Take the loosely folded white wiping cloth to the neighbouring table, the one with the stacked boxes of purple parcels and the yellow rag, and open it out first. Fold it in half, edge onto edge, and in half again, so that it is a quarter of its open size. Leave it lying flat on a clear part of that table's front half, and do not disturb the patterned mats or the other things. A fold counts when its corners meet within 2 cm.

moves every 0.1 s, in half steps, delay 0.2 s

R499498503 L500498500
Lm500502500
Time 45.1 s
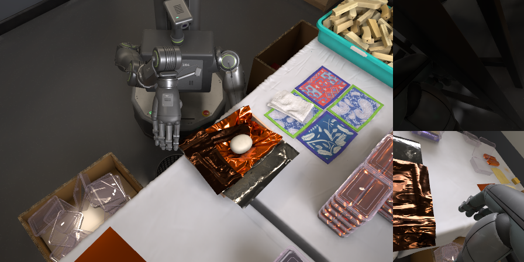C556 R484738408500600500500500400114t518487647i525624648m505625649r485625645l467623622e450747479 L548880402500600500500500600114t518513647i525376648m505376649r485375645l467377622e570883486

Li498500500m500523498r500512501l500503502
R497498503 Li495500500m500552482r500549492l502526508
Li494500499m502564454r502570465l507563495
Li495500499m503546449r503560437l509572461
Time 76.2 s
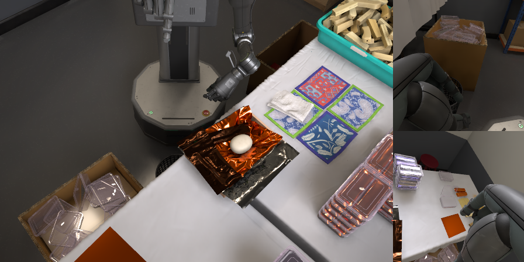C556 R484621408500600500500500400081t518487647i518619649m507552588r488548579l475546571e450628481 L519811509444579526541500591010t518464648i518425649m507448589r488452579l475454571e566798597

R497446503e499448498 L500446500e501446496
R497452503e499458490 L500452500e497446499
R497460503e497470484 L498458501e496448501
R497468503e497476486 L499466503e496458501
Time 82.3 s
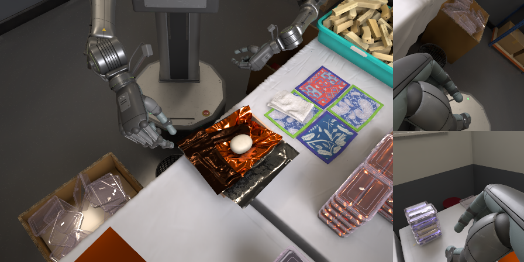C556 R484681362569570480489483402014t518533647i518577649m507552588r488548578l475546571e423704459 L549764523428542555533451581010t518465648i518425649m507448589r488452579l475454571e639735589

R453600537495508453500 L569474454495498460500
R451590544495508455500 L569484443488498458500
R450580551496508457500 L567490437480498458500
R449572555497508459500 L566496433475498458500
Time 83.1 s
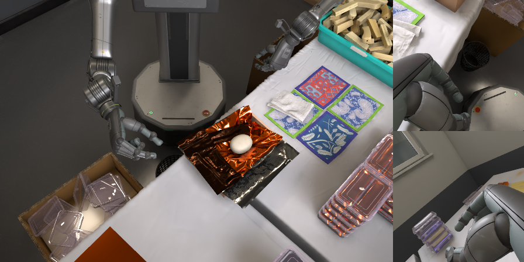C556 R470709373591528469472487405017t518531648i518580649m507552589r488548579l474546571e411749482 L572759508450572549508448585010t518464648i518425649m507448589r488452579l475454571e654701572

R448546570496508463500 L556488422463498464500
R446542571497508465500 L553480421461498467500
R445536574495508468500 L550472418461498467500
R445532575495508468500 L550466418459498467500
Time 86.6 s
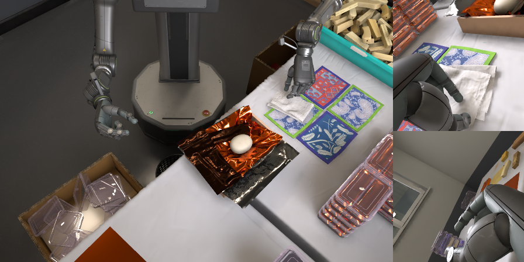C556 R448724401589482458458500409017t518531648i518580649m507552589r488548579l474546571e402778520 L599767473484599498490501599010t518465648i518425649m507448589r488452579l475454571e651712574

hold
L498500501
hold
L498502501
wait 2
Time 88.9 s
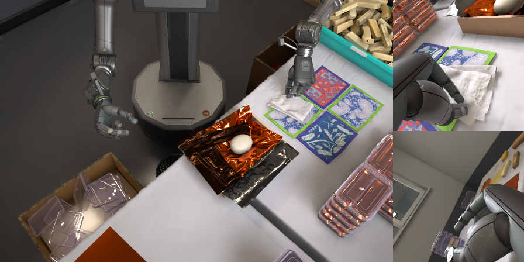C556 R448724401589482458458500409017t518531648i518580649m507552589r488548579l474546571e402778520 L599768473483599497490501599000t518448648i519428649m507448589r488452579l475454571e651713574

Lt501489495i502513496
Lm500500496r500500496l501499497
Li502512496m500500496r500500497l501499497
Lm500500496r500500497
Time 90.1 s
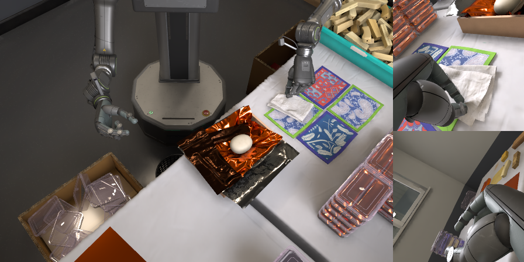C556 R448724401589482458458500409017t518531648i518580649m507552589r488548579l474546571e402778520 L599768473483599497490501599000t519447647i519430649m508447576r489451568l474452562e651713574

L490404495515490493500m500500499r500498499l500499499
L486388490513486496500
L478378484511484501500r500499499
L472372480506480504500
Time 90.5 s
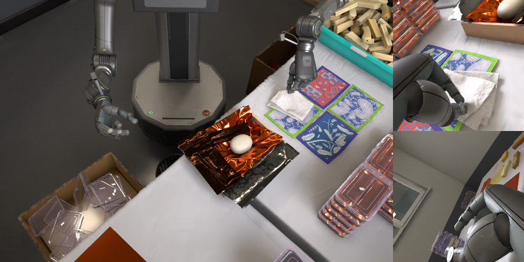C556 R448724401589482458458500409017t518531648i518580649m507552589r488548579l474546571e402778520 L598758473486599502486496599000t519447647i519430649m508447575r488449567l474450561e653705569

L465368478503480508500
L462366475499478509500
L459364474496478512500
L459364472492476513500
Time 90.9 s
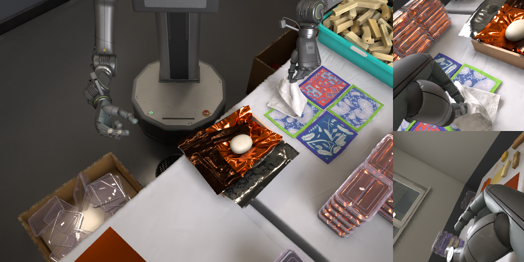C556 R448724401589482458458500409017t518531648i518580649m507552589r488548579l474546571e402778520 L594738469483599504475492597000t519447647i519430649m508447574r488449566l474450560e655689558

L457364472488478515500
L455366473484480516500
L450372470481482519500
L444380464478486522500
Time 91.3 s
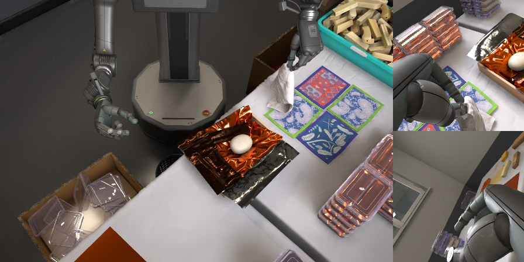C556 R448724401589482458458500409017t518531648i518580649m507552589r488548579l474546571e402778521 L587716464476597496463495593000t519447647i519430649m508447574r488449566l474450560e654682548

L435390457475490525500
L425400447472492529500
L417410441470496529500
L409418438468498530500
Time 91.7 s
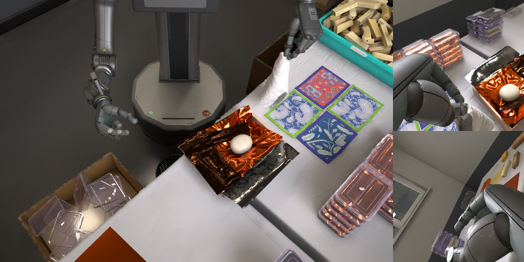C556 R448724401589482458458500409017t518531648i518580649m507552589r488548579l474546571e402778521 L578697457466592482456501590000t518447647i519430649m508447574r488449566l474450560e651682535

L406420435466498530500
R499498503 L404422433464498531500
L404422433464496531500
L404426433466496530500
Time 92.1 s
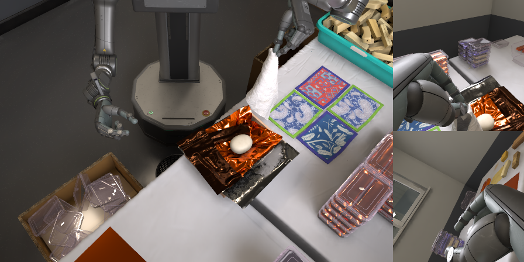C556 R448724401589482458458500409017t518531648i518580649m507552589r488548579l474546571e402778521 L563683446452581466454510588000t518447647i519430649m508447574r488449566l474450560e642693514

L404430433468494532500
L404436433473494532500
L404446435477492533500
L404456435482490534500
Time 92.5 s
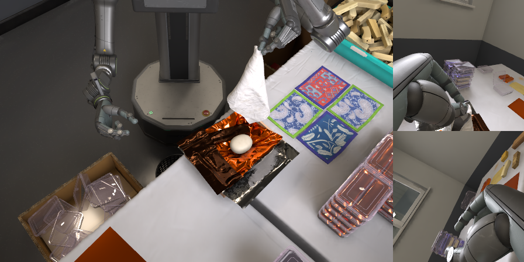C556 R448724401589482458458500409017t518531648i518580649m507552589r488548579l474546571e402778521 L548670434441564451449517585000t518447647i519430649m508447574r488449566l474450560e624704491

L407468436486488532500
L407474436489488531500
L407480436495486529500
L406482435498486526500
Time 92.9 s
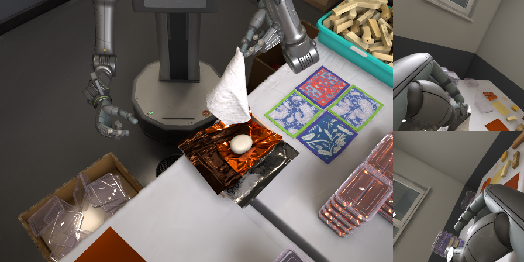C556 R448724401589482458458500409017t518531648i518580649m507552589r488548579l474546571e402778521 L533662422433548443442515580000t518447647i519430649m508447574r488449566l474450560e597715474

L406482435501484523500
L406482435503482520500
L406480435507478515500
L404480435510476511500
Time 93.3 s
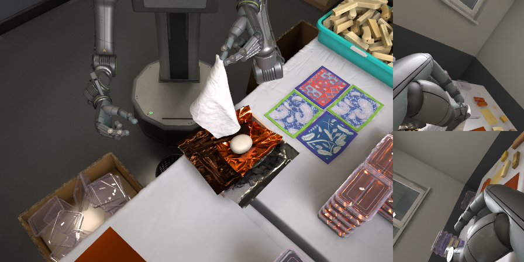C556 R448724401589482458458500409017t518531648i518580649m507552589r488548579l474546571e402778521 L518659411431537438435507576000t518447647i519430649m508447574r488449566l474450560e567722466

L404478435511476507500
L404478435511474502500
L404476435511474496500
R501498502 L404476435510474492500
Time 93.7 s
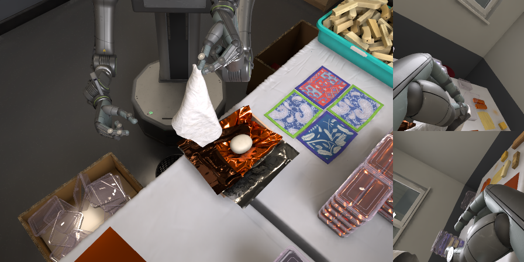C556 R448724401589482458458500409017t518531648i518580649m507552589r488548579l474546571e402778521 L503656399437537432426498567000t518447647i519430649m508447574r488449566l474450560e539719463

L404476435508474487500
L410476440505474484500
L435482457502480487500
hold
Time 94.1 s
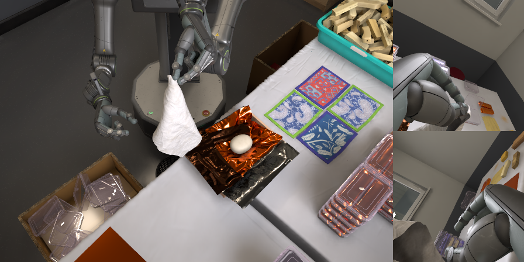C556 R448725401589482458458500409017t518531648i518580649m507552589r488548579l474546571e402778521 L487652388448544426418498557000t518447647i519430649m508447574r488449566l474450560e517710464

L491496492499494496500
hold
L504498501
hold
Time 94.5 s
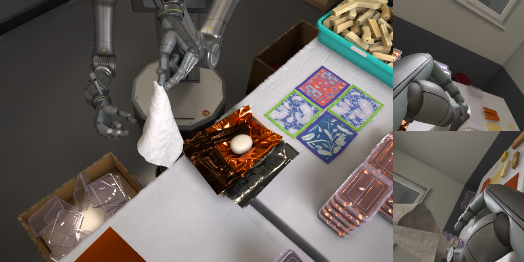C556 R448725401589482458458500409017t518531648i518580649m507552589r488548579l474546571e402778521 L481651384456546423414502551000t518447647i519430649m508447574r488449566l474450560e508704466

hold
hold
hold
hold
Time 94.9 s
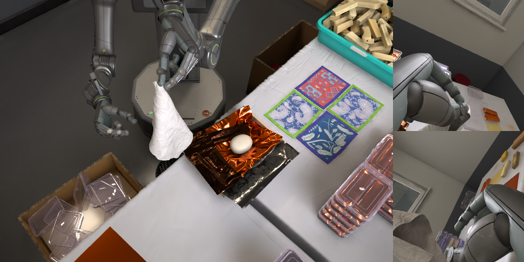C556 R448725401589482458458500409017t518531648i518580649m507552589r488548579l474546571e402778521 L481651384456546423414502551000t518447647i519430649m508447574r488449566l474450560e508704466

hold
hold
hold
hold
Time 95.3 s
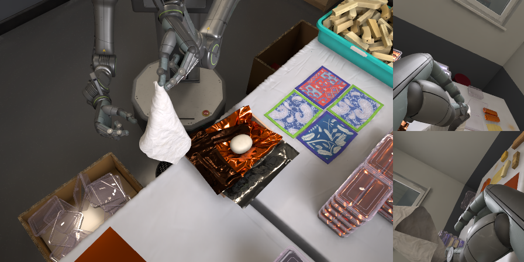C556 R448725401589482458458500409017t518531648i518580649m507552589r488548579l474546571e402778521 L481651384456546423414502551000t518447647i519430649m508447574r488449566l474450560e508704466

hold
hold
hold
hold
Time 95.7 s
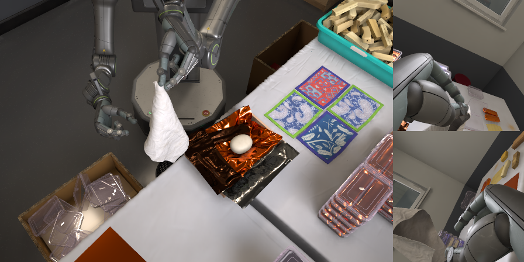C556 R448725401589482458458500409017t518531648i518580649m507552589r488548579l474546571e402778521 L481651384456546423414502551000t518447647i519430649m508447574r488449566l474450560e508704466

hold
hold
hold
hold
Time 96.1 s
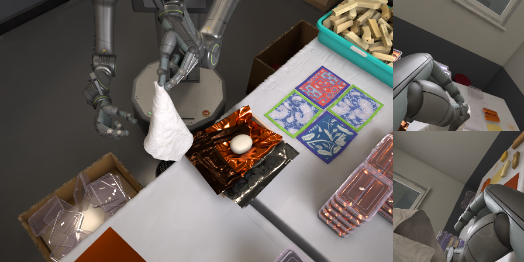C556 R448725401589482458458500409017t518531648i518580649m507552589r488548579l474546571e402778521 L481651384456546423414502551000t518447647i519430649m508447574r488449566l474450560e508704466

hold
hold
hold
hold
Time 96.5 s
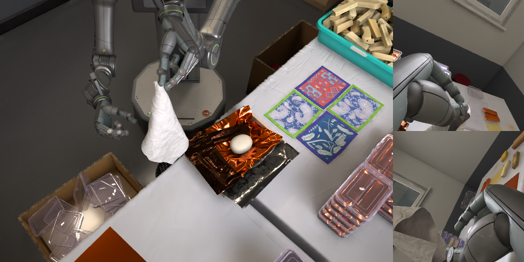C556 R448725401589482458458500409017t518531648i518580649m507552589r488548579l474546571e402778521 L481651384456546423414502551000t518447647i519430649m508447574r488449566l474450560e508704466

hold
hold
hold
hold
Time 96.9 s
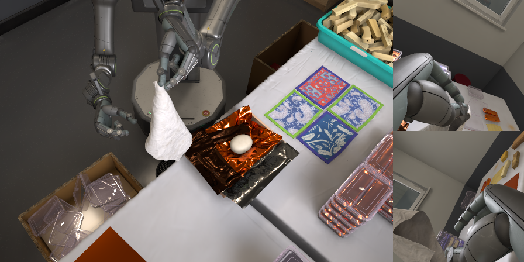C556 R448725401589482458458500409017t518531648i518580649m507552589r488548579l474546571e402778521 L481651384456546423414502551000t518447647i519430649m508447574r488449566l474450560e508704466

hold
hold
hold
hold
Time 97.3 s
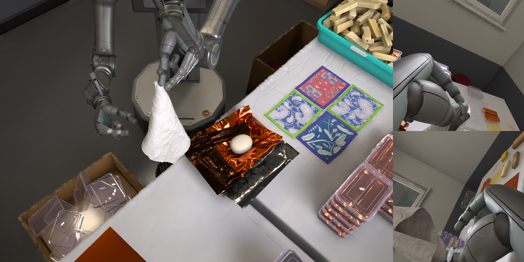C556 R448725401589482458458500409017t518531648i518580649m507552589r488548579l474546571e402778521 L481651384456546423414502551000t518447647i519430649m508447574r488449566l474450560e508704466

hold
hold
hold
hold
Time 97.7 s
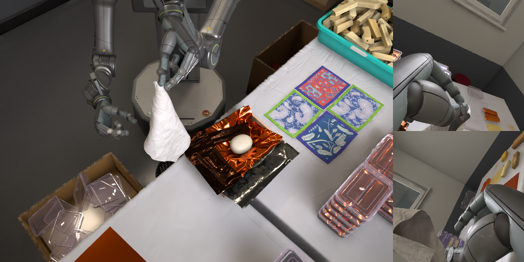C556 R448725401589482458458500409017t518531648i518580649m507552589r488548579l474546571e402778521 L481651384456546423414502551000t518447647i519430649m508447574r488449566l474450560e508704466

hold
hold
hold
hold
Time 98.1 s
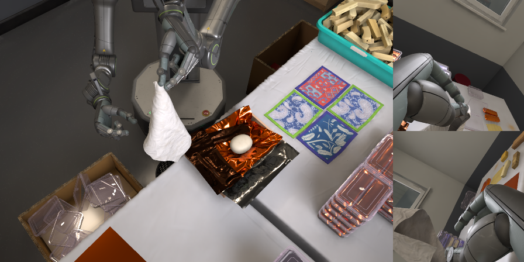C556 R448725401589482458458500409017t518531648i518580649m507552589r488548579l474546571e402778521 L481651384456546423414502551000t518447647i519430649m508447574r488449566l474450560e508704466

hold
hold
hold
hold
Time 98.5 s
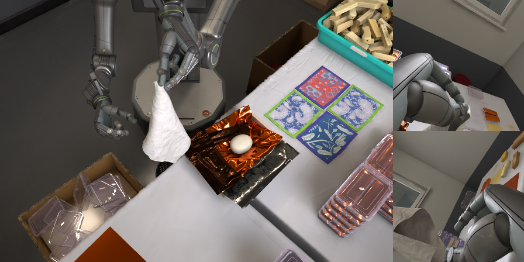C556 R448725401589482458458500409017t518531648i518580649m507552589r488548579l474546571e402778521 L481651384456546423414502551000t518447647i519430649m508447574r488449566l474450560e508704466

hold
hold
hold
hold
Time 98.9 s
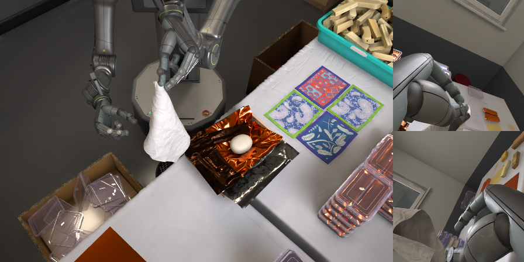C556 R448725401589482458458500409017t518531648i518580649m507552589r488548579l474546571e402778521 L481651384456546423414502551000t518447647i519430649m508447574r488449566l474450560e508704466

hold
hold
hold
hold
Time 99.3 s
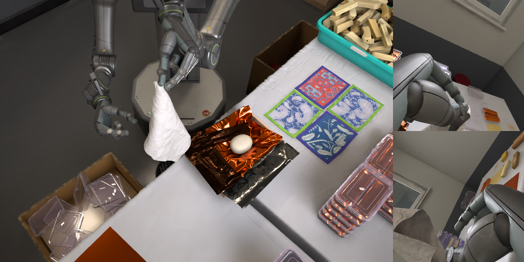C556 R448725401589482458458500409017t518531648i518580649m507552589r488548579l474546571e402778521 L481651384456546423414502551000t518447647i519430649m508447574r488449566l474450560e508704466

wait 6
R517492494t500501500
R533488485
R546484480
R550484479
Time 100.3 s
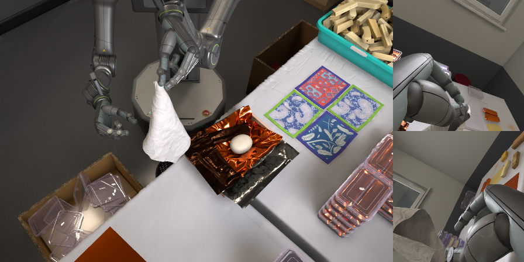C556 R448724401589482458458500409017t518531648i518580649m507552589r488548579l474546571e403778520 L481651384456546423414502551000t518447647i519430649m508447574r488449566l474450560e508704466

R549486481
R547484482
R547486482
R547484482
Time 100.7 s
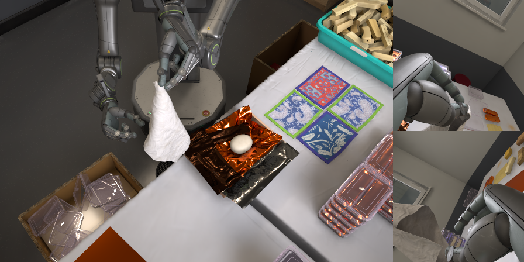C556 R455722397589482458458500409016t518532648i518580649m507552589r488548579l474546571e410777516 L481651383456546423414502550000t518447647i519430649m508447574r488449566l474450560e508704466

R549484481
R549484481
R549484481
R545486483
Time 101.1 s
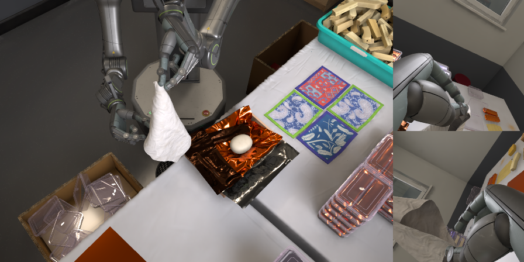C556 R464720393589482458458500409016t518532648i518580649m507552589r488548579l474546571e419774512 L481651384456546423414502550000t518447647i519430649m508447574r488449566l474450560e508704466

R532490487
hold
hold
hold
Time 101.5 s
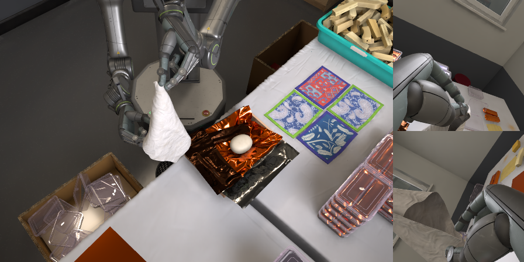C556 R470719391589482458458500409016t518532648i518580649m507552589r488548579l474546571e423773510 L481651384456546423414502550000t518447647i519430649m508447574r488449566l474450560e508704466

hold
R503498503
hold
Rt500503500i500498500
Rt500506500i500495500
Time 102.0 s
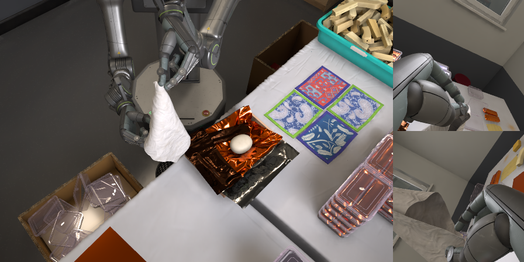C556 R470718390589482458458500409016t518532648i518580649m507552589r488548579l474546571e424772509 L481651384456546423414502551000t518447647i519430649m508447574r488449566l474450560e508704466

Ri500495500
Rt500505500i500495500
Rt500505500i500495500
Rt500505500i501495500
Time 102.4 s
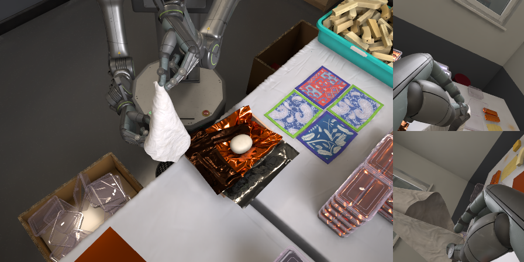C556 R470718390589482458458500409008t518537648i518575649m507552589r488548579l474546571e424773510 L481651384456546423414502550000t518447647i519430649m508447574r488449566l474450560e508704466

Rt500505500i501494500
Rt500505500i501494500
Rt500505500i500494500
Rt499505500i500494500
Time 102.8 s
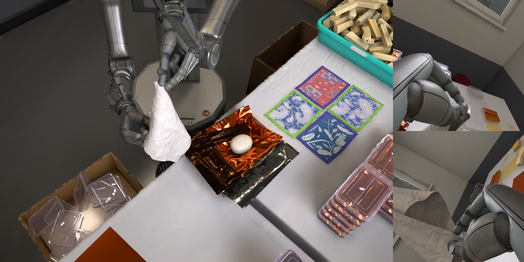C556 R470718391589482458458500409000t518544648i519568650m507552589r488548579l474546571e424773510 L481651384456546423414502550000t518447647i519430649m508447574r488449566l474450560e508704466

Rt499505500i500495500
Rt500505498i501494498m500500499r500500499l501500499
Rt501512496i502488496m500500497r500500497l501500497
Rt502518494i503483494m500500496r500500496
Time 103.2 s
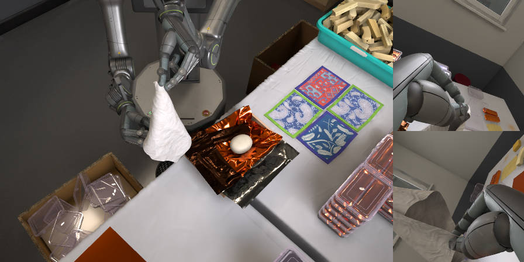C556 R470718391589482458458500409000t518547649i519564650m507552589r488548579l474546571e424773510 L481651384456546423414502550000t518447647i519430649m508447574r488449566l474450560e508704466

Rm500500496l501500497
Rm500500496r500500496l501501497
Rt502519494i503485494m500500496l501501497
Rm500500496r500500497l501501497
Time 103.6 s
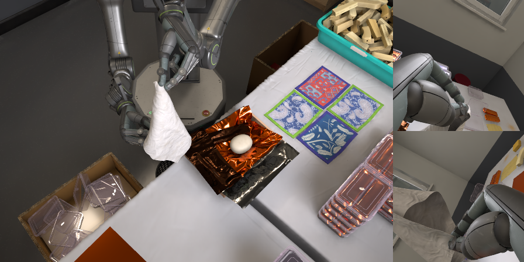C556 R470718390589482458458500409000t518546649i520561649m507552584r488548575l475547568e424773510 L481651384456546423414502550000t518447647i519430649m508447574r488449566l474450560e508704466

Ri502484494m500500496r500501497l500500497
R503498503t502518494m500500496r500501497
Rm500500496r500501497l500500497
Rm500501497r500501497l500501498
